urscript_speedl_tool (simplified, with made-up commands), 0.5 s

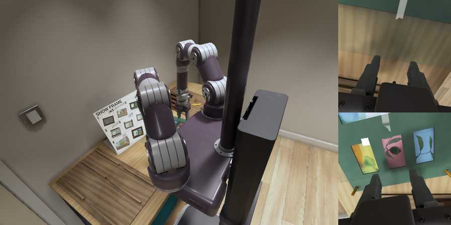R 25 788 981, -1 100 2, -86 -2 51, 51. L -140 789 698, -2 100 -3, 86 0 -51, 50. Base. Camera 870, -6 60 80, 100 9 0

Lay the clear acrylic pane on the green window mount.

right: speedl(in_tool([-0.118, -0.032, 0.008, 0.00, -0.01, -0.02]), a=5)
right: rq_move(118)
left: speedl(in_tool([0.117, 0.037, 0.008, 0.00, -0.01, -0.02]), a=5)
left: rq_move(120)
set_base([0.000, 0.000, 0.000])
